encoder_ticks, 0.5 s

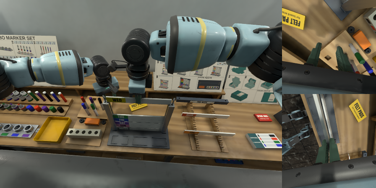R joints 113 8 -96 95 102 -84 -5, 396 35 279, 0 1 -100, 100 2 0, 5. L joints 101 36 -106 90 90 -74 -93, 501 198 141, 0 0 -100, -54 84 0, 37. Torso joints 503. Base. Head 4 48. Camera 112 5 626, 67 5 -74, 7 -100 0
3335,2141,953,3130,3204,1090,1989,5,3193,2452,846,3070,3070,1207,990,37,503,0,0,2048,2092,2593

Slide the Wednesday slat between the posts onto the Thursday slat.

3324,2140,946,3131,3193,1098,1991,0,3193,2452,846,3070,3070,1207,990,37,503,0,0,2048,2092,2593
